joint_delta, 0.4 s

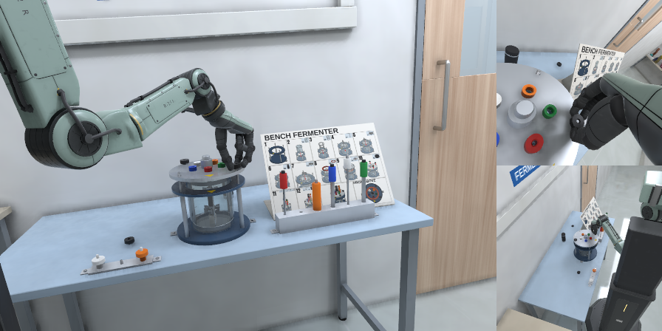R joints -48 4 105 -11 -73 18, 449 376 219, 0 1 -100, 87 49 1, 21, tips 15 34 148, 33 72 149, 8 77 150, -13 52 67. Torso joints 824. Base. Camera 321 -535 439, 17 95 -24, 98 -20 -8

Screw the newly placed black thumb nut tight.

R500502499497497502515t503492500i499513500m500508500r500499505 B500500500
